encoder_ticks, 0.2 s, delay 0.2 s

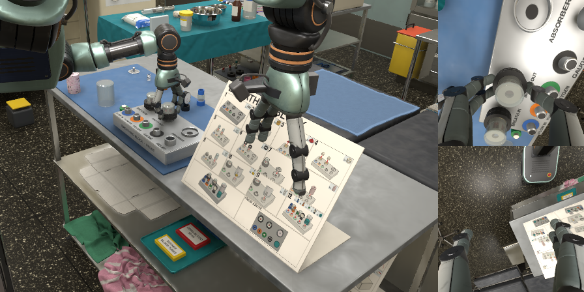R joints -14 129 120 119 -59 -63, 409 -384 365, 0 0 -100, 0 100 0, 126, tips 0 -75 146, 12 74 147, -12 74 147. L joints 3 24 100 25 -102 37, 434 360 79, 1 0 -100, -84 -55 -1, 47, tips 0 31 145, 12 -34 147, -12 -32 146. Torso joints 861. Base. Camera 99 -914 736, 32 80 -51, 94 -34 6
1890,3517,3413,3397,1376,1330,126,0,-75,146,12,74,147,-12,74,147,2086,2325,3189,2329,885,2473,47,0,31,145,12,-34,147,-12,-32,146,861,0,0,2048

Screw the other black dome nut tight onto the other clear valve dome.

1890,3514,3413,3395,1374,1330,126,0,-75,146,12,74,147,-12,74,147,2086,2329,3189,2337,890,1855,32,0,16,141,12,-20,143,-12,-18,143,861,0,0,2048
